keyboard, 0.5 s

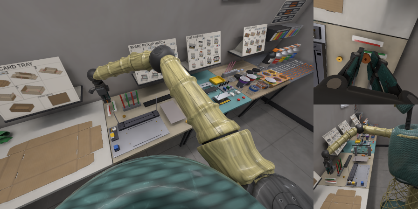R -407 613 601, -1 100 2, -32 -2 95, 20. Base. Head -11 48. Camera 758, 0 75 67, 100 0 0

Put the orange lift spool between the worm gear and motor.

> d37 r7 s133 e6 x8
